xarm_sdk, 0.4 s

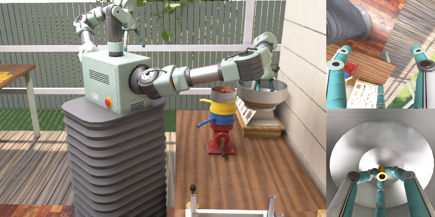R 466 -432 369, 0 0 -100, -64 -77 0, 16, tips 0 -14 146, 16 9 146, -13 8 146. L 340 327 511, 0 0 -100, -13 99 0, 142, tips 0 82 147, 70 -40 147, -71 -41 147. Base. Camera -776 -1172 861, 63 69 -36, 74 -68 -1
right.set_servo_cartesian([465.7, -431.7, 368.8, 180.0, 0.0, -39.5])
right.set_gripper_position(96)
right.move_thumb(0.0, -13.5, 145.7)
right.move_index(16.3, 9.4, 146.0)
right.move_middle(-13.4, 8.3, 145.8)
left.set_servo_cartesian([340.1, 327.1, 510.5, 179.7, 0.0, -172.4])
left.set_gripper_position(850)
left.move_thumb(0.0, 81.5, 146.6)
left.move_index(69.8, -40.5, 146.9)
left.move_middle(-70.5, -40.6, 146.8)
base.move(0.0, 0.0, 0.0)

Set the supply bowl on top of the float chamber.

right.set_servo_cartesian([497.5, -316.7, 390.8, 180.2, 0.1, -39.5])
right.set_gripper_position(7)
right.move_thumb(0.0, 3.6, 136.5)
right.move_index(-7.0, -5.4, 131.0)
right.move_middle(8.1, -4.0, 131.9)
left.set_servo_cartesian([340.0, 327.6, 510.4, 179.7, 0.0, -172.4])
left.move_thumb(0.0, 81.4, 146.7)
left.move_index(69.7, -40.5, 147.0)
left.move_middle(-70.5, -40.4, 146.8)
